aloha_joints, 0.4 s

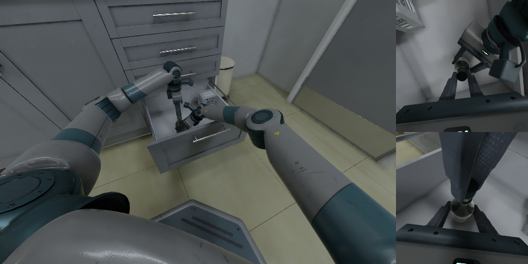R joints 79 -20 -123 41 -43 26 136, 659 354 81, 11 66 -75, 99 -15 0, 67. L joints 62 44 -55 87 69 -103 161, 658 358 179, -1 0 -100, -80 -59 0, 29. Torso joints 185. Camera 127 30 720, 61 23 -76, 36 -93 0
[1.089, 0.773, -0.969, 1.521, 1.211, -1.793, 2.811, 0.23, 1.380, -0.352, -2.151, 0.718, -0.745, 0.460, 2.366, 0.53, 0.185]

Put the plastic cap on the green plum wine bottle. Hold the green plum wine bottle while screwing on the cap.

[1.087, 0.773, -0.969, 1.520, 1.208, -1.789, 2.810, 0.00, 1.382, -0.352, -2.152, 0.719, -0.745, 0.461, 2.369, 0.45, 0.185]
